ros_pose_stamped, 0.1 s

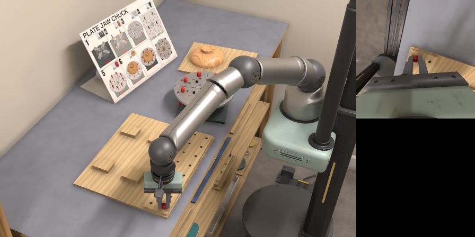R 307 641 37, 0 0 -100, 91 41 0, 13. Base. Camera -141 1509 1205, 32 -69 -65, -91 -42 0
pose: {position: {x: 0.3072, y: 0.6411, z: 0.0372}, orientation: {x: -0.543, y: -0.840, z: 0.000, w: 0.002}}
gripper: {position: 0.0135}
base: {forward: 0.0000, left: 0.0000, turn_left: 0.000}

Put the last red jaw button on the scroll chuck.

pose: {position: {x: 0.3074, y: 0.6406, z: 0.0432}, orientation: {x: -0.543, y: -0.840, z: 0.000, w: 0.002}}
gripper: {position: 0.0005}
base: {forward: 0.0000, left: 0.0001, turn_left: 0.000}
